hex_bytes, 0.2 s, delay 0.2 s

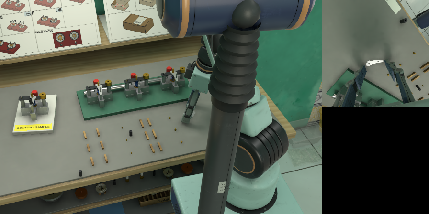R 112 948 1056, -20 98 5, -25 0 -97, 64. Camera 979, 2 66 75, 100 -2 0

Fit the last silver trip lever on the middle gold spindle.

8037FD806800800800A3F
